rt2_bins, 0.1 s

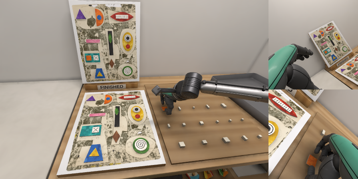R 555 -226 25, 0 1 -100, 100 -2 0, 19, tips 16 24 106, 17 71 107, 7 44 74, -9 40 66, -22 39 60. L 354 362 304, 49 -45 -75, -72 26 -64, 96, tips 15 12 123, 21 -106 124, 4 -106 125, -13 -107 122, -28 -104 102. Base. Head -9 26. Camera 164 -15 425, 80 -14 -58, -15 -99 3

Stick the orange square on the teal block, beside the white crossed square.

0 128 128 127 128 128 128 204 128 128 128 128 128 128 128 128 128 128 128 128 128 128 128 128 128 128 128 128 128 0 128 128 128 128 128 128 128 128 128 128 128 128 128 128 128 128 128 128 128 128
